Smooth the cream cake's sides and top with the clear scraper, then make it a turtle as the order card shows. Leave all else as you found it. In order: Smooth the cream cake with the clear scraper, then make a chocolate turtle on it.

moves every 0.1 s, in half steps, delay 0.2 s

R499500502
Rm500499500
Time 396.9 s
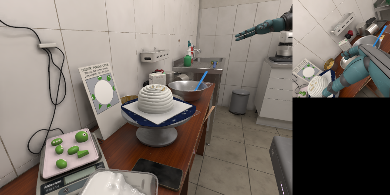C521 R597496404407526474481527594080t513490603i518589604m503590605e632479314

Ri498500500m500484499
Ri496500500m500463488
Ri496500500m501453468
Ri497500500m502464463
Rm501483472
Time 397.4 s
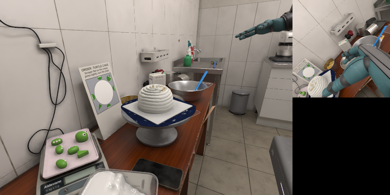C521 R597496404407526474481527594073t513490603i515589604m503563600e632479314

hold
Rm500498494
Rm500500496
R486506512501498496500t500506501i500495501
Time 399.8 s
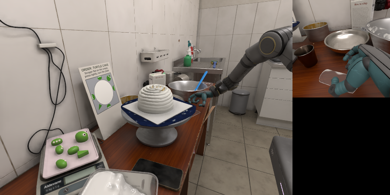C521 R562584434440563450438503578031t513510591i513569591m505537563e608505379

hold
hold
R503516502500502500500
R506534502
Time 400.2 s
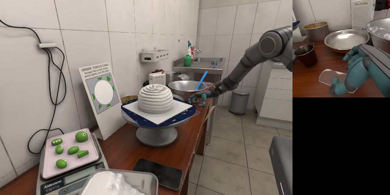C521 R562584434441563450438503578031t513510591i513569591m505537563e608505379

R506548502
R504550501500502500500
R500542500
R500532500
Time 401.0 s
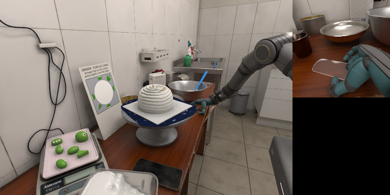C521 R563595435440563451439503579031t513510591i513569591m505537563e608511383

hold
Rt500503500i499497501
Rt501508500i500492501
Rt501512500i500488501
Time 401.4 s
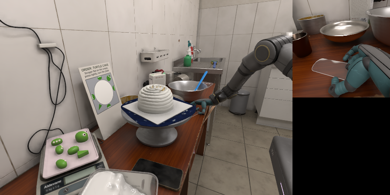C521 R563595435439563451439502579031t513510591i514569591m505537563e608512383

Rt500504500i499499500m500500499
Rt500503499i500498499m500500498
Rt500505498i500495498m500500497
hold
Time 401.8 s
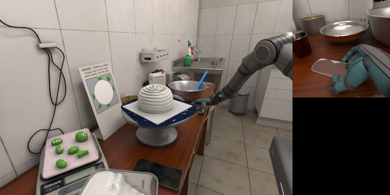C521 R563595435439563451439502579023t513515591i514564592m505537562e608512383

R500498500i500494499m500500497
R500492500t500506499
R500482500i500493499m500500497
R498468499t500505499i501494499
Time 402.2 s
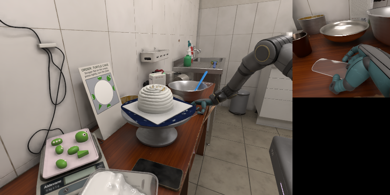C521 R563595435440563451439503579023t513515591i514564591m505537559e608512383

R498450499t500503499i500496499m500500497
R500440500i500497499
R500452500
R500474500
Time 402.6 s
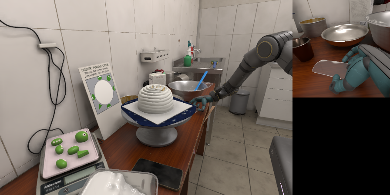C521 R563589435440563451439503579023t513515591i513564592m505537556e608509381

Rm500500501
hold
hold
R500478500499500502500t500505499i501495498
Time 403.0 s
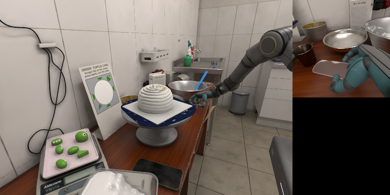C521 R563584435440563451439503579023t513515591i513564592m505537555e609505379

R500452497500500503500t500506499i501493498m500500499
R502414487501500506500m500500498
R506384472503502510500t500507498
R512356457505502514500m500501498
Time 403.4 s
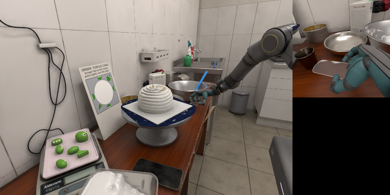C521 R563580435439562451439502579023t513515591i513564592m505537556e609503378

R519340447504502515500i501493498
R525334442503500512500t500509498i501491497
R531334438501500508500t501510497i502490496
R535334439499498502500t501512497i502488496
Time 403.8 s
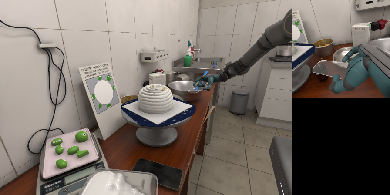C521 R565555427434559454440496580023t513515591i513564592m505538553e613490365

R539334440498498496500t501513496i502487495
R543340442496496489500t501515496i502486495
R542352446493498485500
R536378454493498485500
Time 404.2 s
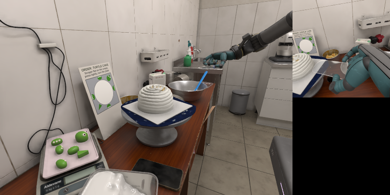C521 R571526417434559454440495580023t513515591i514564591m505538553e620480346

R526410465497498488500t500513496i502487495
R514448478498498493500
hold
R500494500t500508498i501492498m500500499
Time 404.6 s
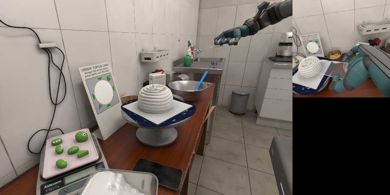C521 R578506409439563452439502579023t513515591i514564591m505538553e624478334

Rt500505499i501495499
hold
hold
hold
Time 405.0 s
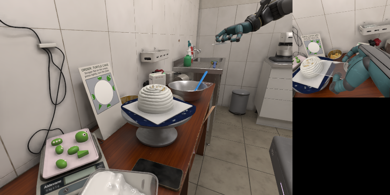C521 R578504408439563451439503579023t513515591i514564592m505538552e624477333

hold
hold
R498500503
Rm500500501
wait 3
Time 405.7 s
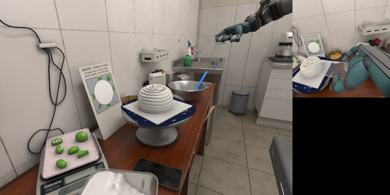C521 R578504408439563451439503579023t513515591i514564592m505538552e624477333

B504499504
B514496516
R496502502 B528492532
B543489547
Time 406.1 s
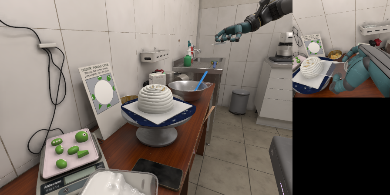C521 R577504408440563450438503579023t513515591i514564592m505538553e624477334

B553488558
B558487564
B558487564
B553487559
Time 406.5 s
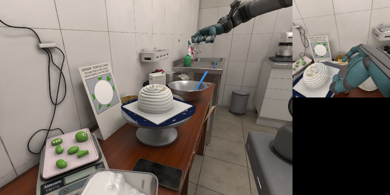C521 R550505412448563442428503569023t513515591i514564592m505538553e610477344

B544489549
B531492535
B516496518
hold
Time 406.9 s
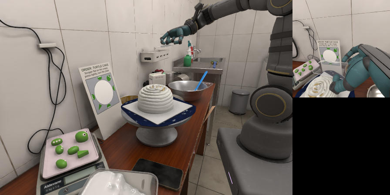C521 R521505412458563435418503557023t513515591i514564592m505538553e590477354

hold
hold
hold
R480502500485506494500
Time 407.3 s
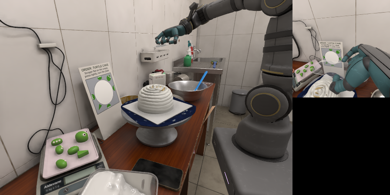C521 R518504411459563434417503555023t513515591i514564592m505538553e586477356

R463504500466512485500
R451506506443522473500
R452504514427530464500t501505499
R462500522418538457500t501506498i500494498
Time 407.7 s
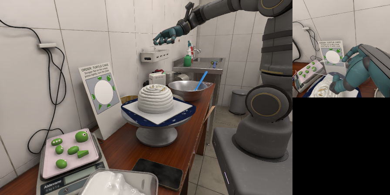C521 R515504411459557429420514558023t513515591i514564592m505538553e585478357

R469498525416542453500t501507498i500493498
R478498523415546450500t501508498i500492498
R483498520419548448500t501512497i502489496
R489500512424552444500t501514496i502487495
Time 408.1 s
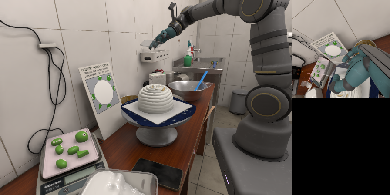C521 R508504414453530417442561555023t514515591i513564592m505538553e578480365

R492500507429554441500
R493500500433558439500i502486495
R493500492439562438500m500500499
R495502484445566437500
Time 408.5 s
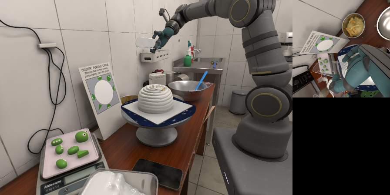C521 R506503416435513425483594531023t514515591i513564592m505538553e574482370

R495504476450570436500
R495504469456574435500
R493506465462578437500
R492506460468582439500
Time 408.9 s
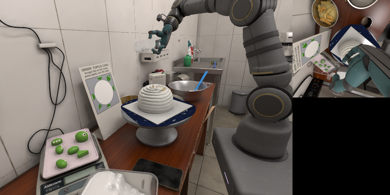C521 R504504414415521451526596496023t514515591i513564592m505538552e573481368

R489508457474584441500
R487506461479580447500
R485504469485570457500
R489502482490546473500t500511496i502489496
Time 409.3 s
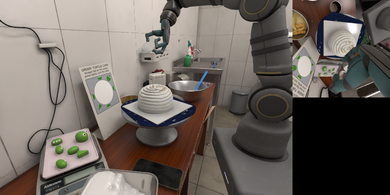C521 R503506409413547488548578460023t514515591i513564592m505538552e576479362

Rt500507498i501493498
Rt500506498i501494498
hold
R500500500500500500500t500505499
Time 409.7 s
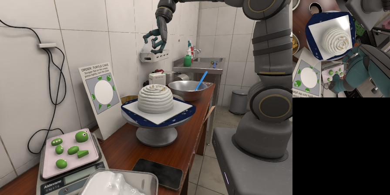C521 R501507406420560507547568444023t514515591i513564592m505538552e576479359

Ri501495498
Ri501494498
Rt500506498
Rt500507498i501494498
R494506491503492500500
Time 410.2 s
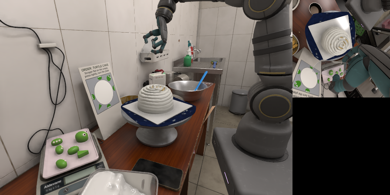C521 R501507406420560507547568444023t514515591i514564591m505538552e576479359

R489516472508478496500i501493498
R481530449513456492500
R473542428519430487500
R467550416521408485500
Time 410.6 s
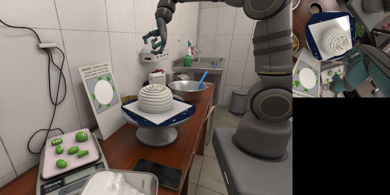C521 R501508404420560504549569447023t514515591i514564591m505538552e576479359

R464554411519396484500t500509498i501492498
R464552417512404487500t500510498i501490497
R469544427506424489500t500512497i501489496
R479530447500450493500t500510498i501490497
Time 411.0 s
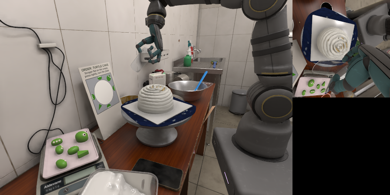C521 R496516390431567475572568486023t514515591i514564591m505538552e573479358

R489516472t500507498i501493498
hold
R500500500500498500500
hold
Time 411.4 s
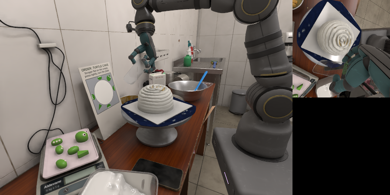C521 R492522378448572454575564514023t513515591i513564591m505538552e567481358

hold
R502506491492526497500
R504516481485554494500
R504528471473582485500
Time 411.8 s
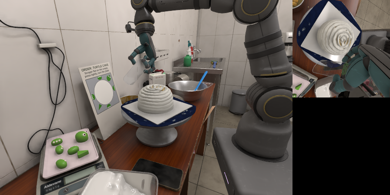C521 R492522378448572453575564515023t513515591i514564591m505538552e567481358

R505536466467596481500
R503544470465594477500
R502544474465584477500i501492498
R501534486474558481500t500509498i501491497
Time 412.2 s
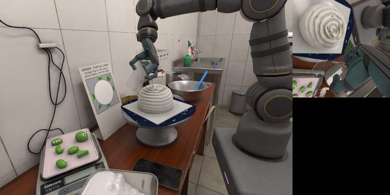C521 R493527374435571471576557468023t513515591i514564591m505538552e571480357

R499520494484534488500t501508498i501492497
R500512500492516494500t501507499i501493498e493500490
R500510500495510496500e489502482
R500510497495510496500e483502475
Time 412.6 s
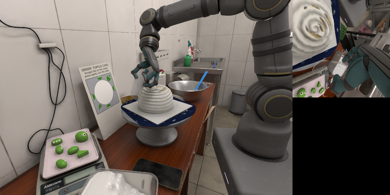C521 R493533371435574483565542437023t513515591i514564591m505538552e573479356

R498510499495510496500t500507498e482504474
R503524502495508496500e487502481
R511540506
R525552513498504499500
